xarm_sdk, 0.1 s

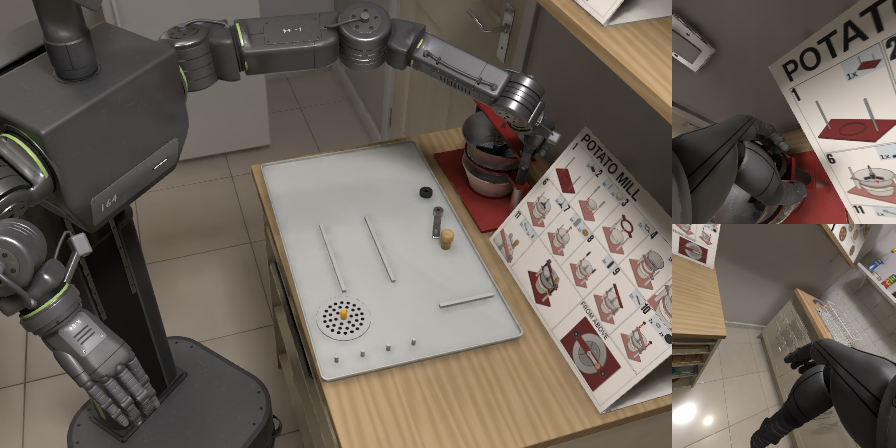R 401 -297 319, 0 0 -100, 100 0 0, 81, tips 13 -10 103, 18 89 104, 3 90 105, -11 90 102, -24 88 86. L 619 548 185, 0 0 -100, -19 -98 0, 44, tips 13 -12 104, 18 -67 105, 3 -70 106, -11 -69 102, -23 -69 92. Base. Camera 848 -522 1012, -38 60 -70, 84 54 0
right.set_servo_cartesian([400.8, -297.5, 318.9, -179.9, 0.2, 90.0])
right.set_gripper_position(850)
right.move_thumb(12.5, -10.4, 103.3)
right.move_index(17.7, 89.0, 104.3)
right.move_middle(3.3, 89.6, 105.3)
right.move_ring(-10.5, 89.9, 102.2)
right.move_little(-23.7, 87.8, 85.8)
left.set_servo_cartesian([618.7, 547.7, 185.5, 179.9, 0.0, -10.7])
left.set_gripper_position(461)
left.move_thumb(12.8, -11.8, 104.3)
left.move_index(17.6, -66.7, 105.2)
left.move_middle(2.7, -69.5, 105.6)
left.move_ring(-11.1, -69.3, 102.4)
left.move_little(-23.2, -68.7, 92.0)
base.move(0.0, 0.0, 0.0)

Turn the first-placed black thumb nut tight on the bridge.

right.set_servo_cartesian([402.0, -299.1, 317.8, -180.0, 0.1, 90.0])
left.set_servo_cartesian([626.6, 561.6, 185.1, 180.1, -0.2, -10.9])
left.set_gripper_position(439)
left.move_thumb(12.7, -12.6, 104.7)
left.move_index(17.5, -66.4, 105.6)
left.move_middle(3.0, -66.9, 105.0)
left.move_ring(-10.5, -66.9, 102.1)
left.move_little(-23.1, -69.2, 92.0)
base.move(0.1, -0.1, 0.0)
